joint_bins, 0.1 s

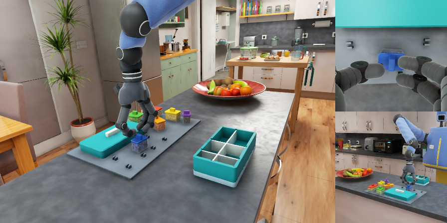R joints 116 -6 -128 85 -51 29 -96, 781 199 73, 0 0 -100, 14 -99 0, 18, tips 0 -22 158, 15 19 160, -15 19 160. Torso joints 713. Base. Camera 212 581 387, 69 -64 -34, -69 -72 -6

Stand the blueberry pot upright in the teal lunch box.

127 128 128 128 128 127 128 30 128 128 128 128 128 128 128 128 128 128 128 128 128
